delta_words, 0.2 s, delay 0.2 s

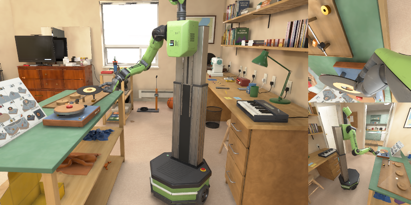R -391 319 1524, -79 -8 -60, -6 100 -5, 0, tips 15 39 124, 17 51 125, 7 45 63, -10 43 56. Base. Camera 475, 0 27 96, 100 0 0

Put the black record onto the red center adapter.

R left 50 up 10 near 62 tipnear 3 cw 9 tipright 3t502513495i502489496m500500500r500500500
